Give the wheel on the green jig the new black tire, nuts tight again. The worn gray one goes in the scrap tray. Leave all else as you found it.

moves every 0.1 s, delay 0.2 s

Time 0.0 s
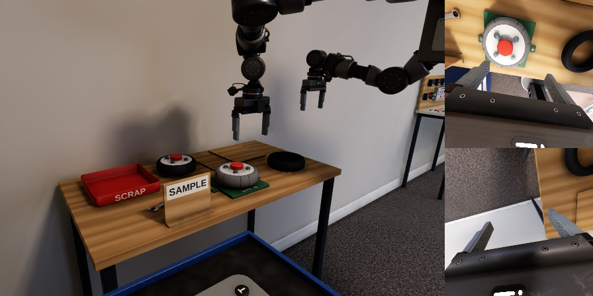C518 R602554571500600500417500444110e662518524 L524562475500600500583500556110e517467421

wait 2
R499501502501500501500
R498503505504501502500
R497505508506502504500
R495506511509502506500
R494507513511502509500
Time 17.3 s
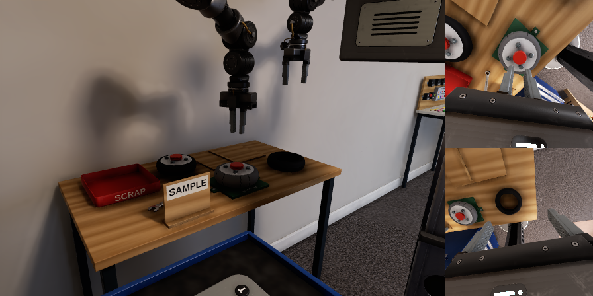C518 R572523536500600500576500564110e622429560 L513561476500600500587499451021e485459432

L503537511e516526510
L502525507
L501513504500501501500
hold
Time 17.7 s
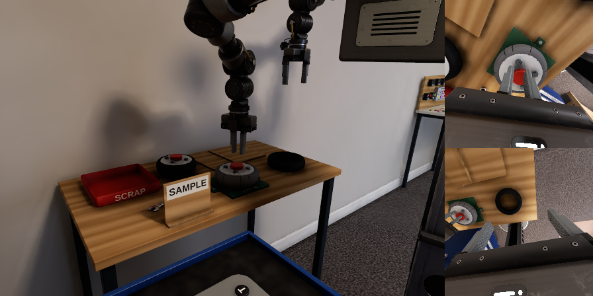C518 R572524536500600500576500564110e622429560 L515579481501600500587499450021e492473437

hold
hold
hold
hold
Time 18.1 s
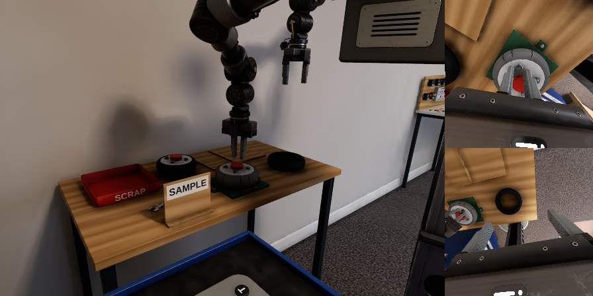C518 R572523536500600500576500564110e622430560 L515583483500600500586500449021e495476439

L500505500
L500510500
L500513499
L500512499
hold
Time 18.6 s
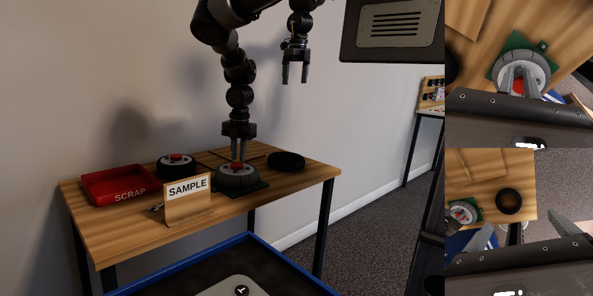C518 R572523536500600500576500564110e622430560 L515585483500600500586500449021e495477439

L500503500
hold
L500500500500500500480
hold
hold
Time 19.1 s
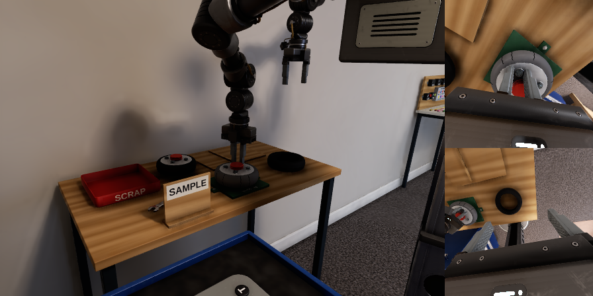C518 R572523536500600500576500564110e622430560 L515588482500600500586500449021e496479439

L500500500
hold
hold
hold
hold
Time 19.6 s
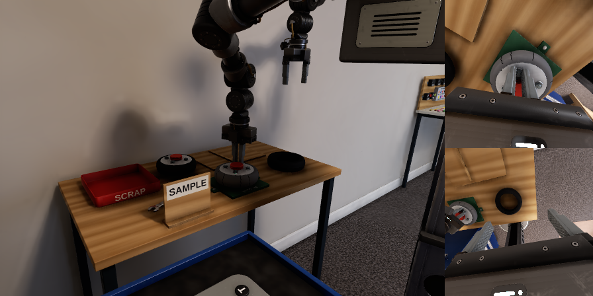C518 R572523536500600500576500564110e622430560 L515588482500600500586500449012e496479439

L499500500501482500500
L499500500501463500500
L498500500500451500500
L499500500500449499500
L499500500500449499500
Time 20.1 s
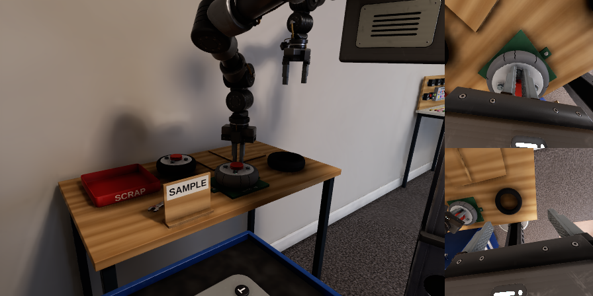C518 R572523536500600500576500564110e622430560 L515587482500600500595500469012e495482437

L499500500500457500510
L500500500500492500506
L500500500500531500500e500489505
L501500500500556500500
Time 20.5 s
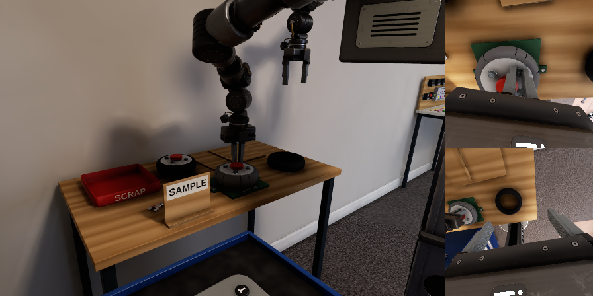C518 R572523536500600500576500564110e622430560 L514587482500600500594500533012e494488434

L502500500500562500500
L502500499500562500500e503482509
L501499499500554500490e501489504
L500499500500515500500
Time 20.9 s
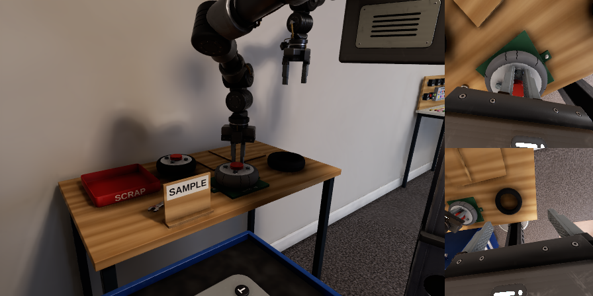C518 R572523536500600500576500564110e622430560 L515588483500600500598500479018e495483436

L499500500500473500500
L498500500500445500500
L498500500500439500496
L498500500500438500500e498515490
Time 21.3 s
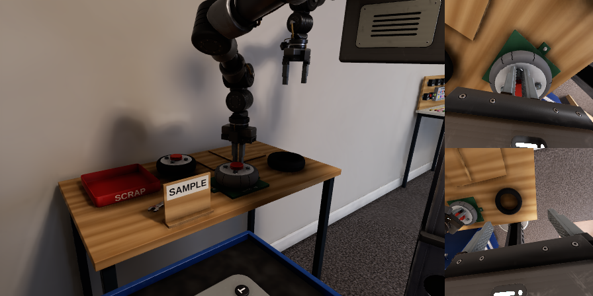C518 R572523536500600500576500564110e622430560 L515588482500600500592500462012e495483437

L499500500500442500500
L499500500500461500500
hold
hold
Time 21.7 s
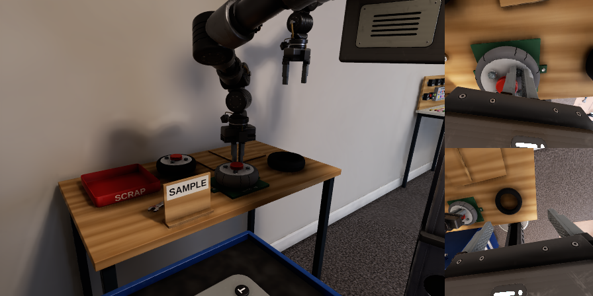C518 R572523536500600500576500564110e622430560 L514588482500600500592500539012e494489433

hold
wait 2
L500500500500523500510
L501500500500546500506
L502500500501561500500e500483509
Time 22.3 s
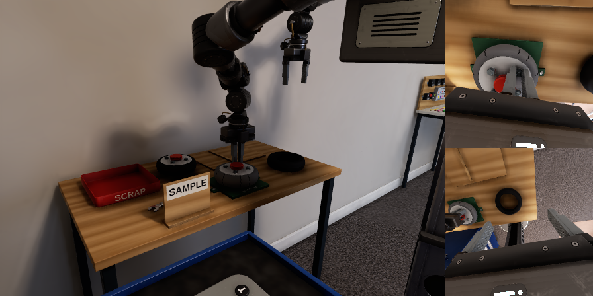C518 R572523536500600500576500564110e622430560 L514588482501600500590500544012e494490432

L502500500501561500500
L501499499501561500500
L501499499500554501491
L500499499500516501500
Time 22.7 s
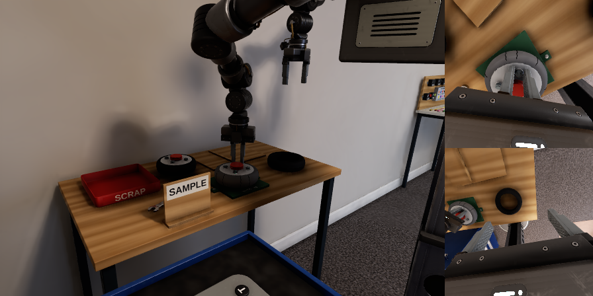C518 R572523536500600500576500564110e622430560 L515588483500600500595500469018e495485435

L499500500500473500500e500505499
L499500501500445499500
L499500500500439500500
L499500500500438500500
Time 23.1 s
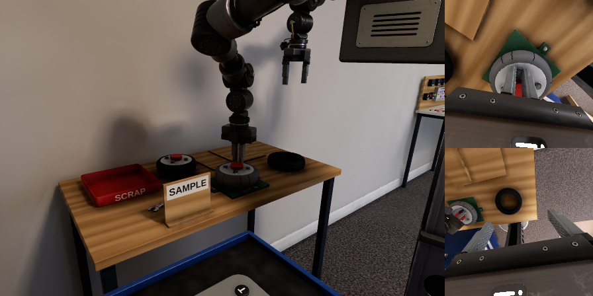C518 R572523536500600500576500564110e622430560 L515588482500600500592500462013e495483436

L499500500500446500510
L499500500500484500506
L500500500500527500500e500490505
L501500500500555500500
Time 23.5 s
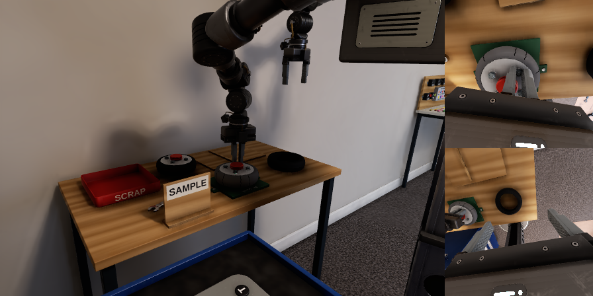C518 R572523536500600500576500564110e622430560 L514588482500600500593500536012e494490433

L502500500500561500500
L502500500500562500500
L501499499500554500491e502483509
L500499499500516500500
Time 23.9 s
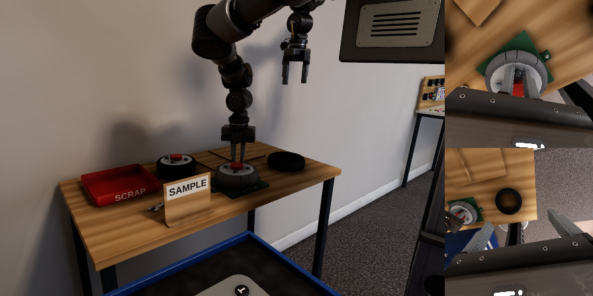C518 R572523536500600500576500564110e622430560 L515588482500600500598500479019e495486435

L499499500500473500500
L499499500500445500500
L498500500500438500500e498516490
L498500500500438500500
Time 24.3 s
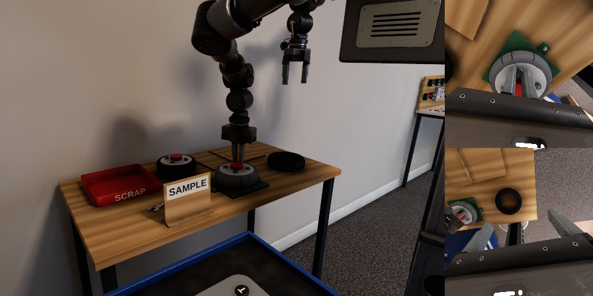C518 R572524536500600500576500564110e622430560 L515588483500600500592500461013e495483436

L499500499500446500510
L500500500500485500506
L500500500500527500500e499490503
L501499500500555500500
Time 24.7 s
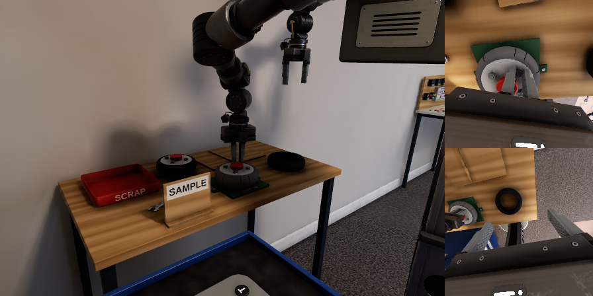C518 R572523536500600500576500564110e622430560 L514588482500600500594500535022e495490433

L502499500500561500500
L503500500500561500500
L501500500501555500491e502483509
L500500499500516500500
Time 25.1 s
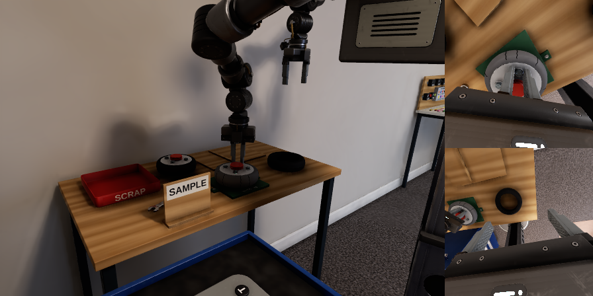C518 R572523536500600500576500564110e622430560 L515588483500600500595500469019e495485435

L499500499500474500500
L499500500500445500500
L498500500500438500500
L498500499500438500500e499516492
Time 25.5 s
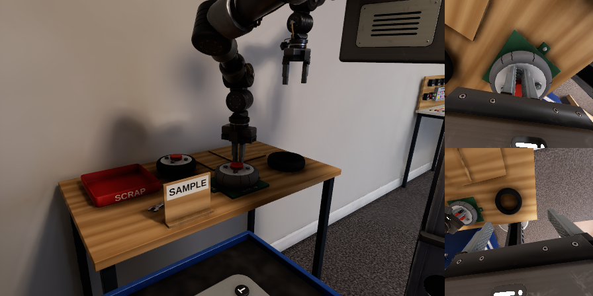C518 R572524536500600500576500564110e622430560 L515588483500600500592500461013e495483436

L499500499500446500510
L500500499500483500506
L501500500500526500500
L501499501500555500500e501484509
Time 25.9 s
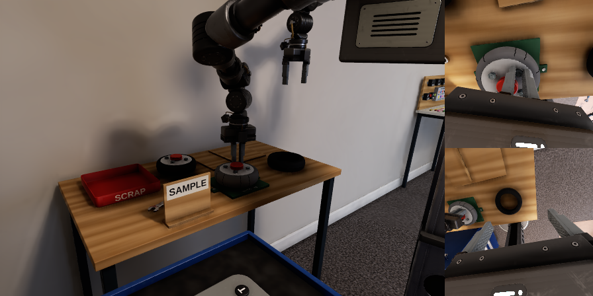C518 R572523536500600500576500564110e622430560 L514588482500600500596500529015e494489433

L501499500500562500500
L501499500500562500500
L501500499500554500491e502484508
L501500500500516500500
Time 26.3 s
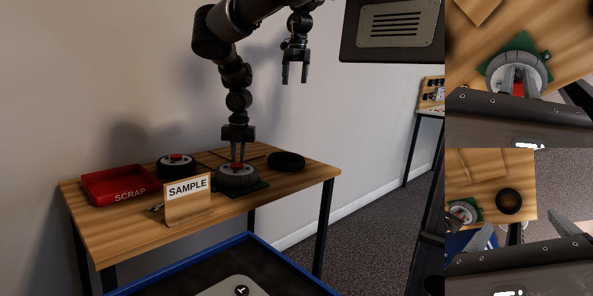C518 R572523536500600500576500564110e622430560 L515587482500600500595500469019e495485435

L499500500500473500500
L499500500500445500500
L498500500500438500500e498516491
L498500500500437500500
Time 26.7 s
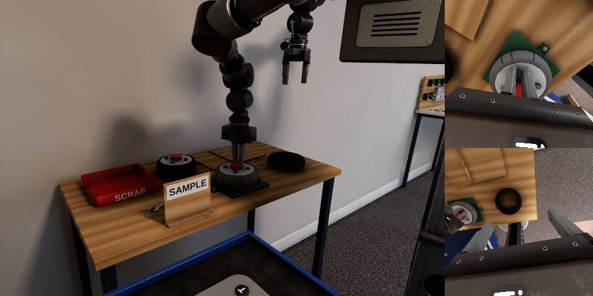C518 R572523536500600500576500564110e622430560 L515587482500600500592500461013e495483436

L499500500500443500500
L499500499500461500500
L499500500500482500500
hold
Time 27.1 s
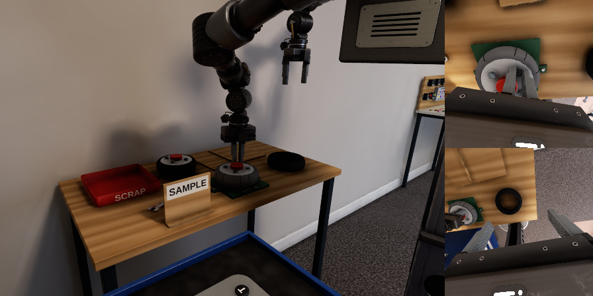C518 R572523536500600500576500564110e622430560 L514587483500600500595500531013e495490433

L500500500
hold
L500500500500513500506
L501500500500535500500e500488506
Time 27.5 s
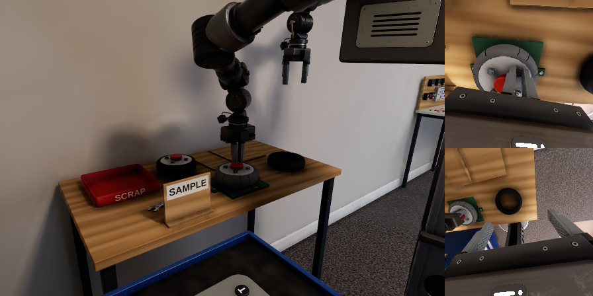C518 R572523536500600500576500564110e622430560 L514587482500600500589500546013e495491432

L501500500501553500500
L501500500501560500500
L501500499500562500500
L502499499500562501500e504481513
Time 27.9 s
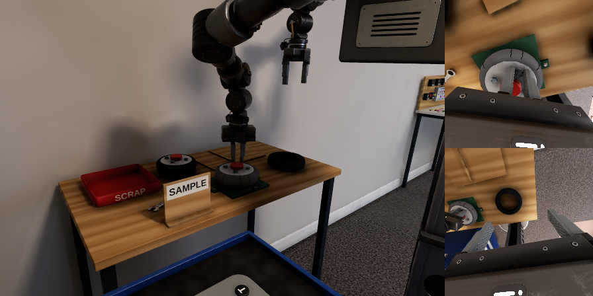C518 R572523536500600500576500564110e622430560 L514588483500600500600500500019e494488434

L501499499500538501491
L500500500500493500500
L499500500500456499500
L498500500500440499500
